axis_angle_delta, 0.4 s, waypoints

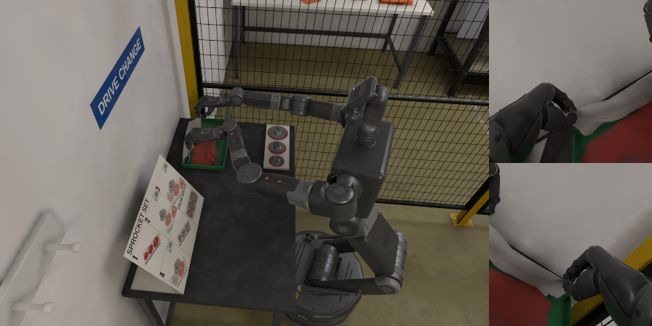R 780 -191 954, 48 17 -86, 81 28 51, 0, tips 14 32 123, 21 46 124, 4 48 125, -13 47 122, -27 48 110. L 714 3 956, 49 17 -86, -81 -28 -51, 0, tips 16 -42 123, 21 -56 125, 5 -56 125, -13 -51 122, -27 -53 110. Base. Camera 63 936 2073, 26 -62 -75, -92 -40 1

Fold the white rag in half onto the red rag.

right position: -3.6 -1.2 -3.3; rotation: -0.27 0.96 -0.02 3.7; thumb: 0.2 0.6 -0.2; index: 0.0 -0.4 -0.1; middle: 0.0 -0.1 0.0; ring: 0.0 0.0 0.0; little: 0.0 0.0 0.0
left position: -3.6 -1.3 -3.4; rotation: -0.26 0.97 0.00 3.7; thumb: 0.0 -0.4 -0.1; index: 0.0 0.5 -0.2; middle: -0.1 0.1 -0.1; little: 0.0 -0.1 0.0
base: 0.0 0.0 0.0
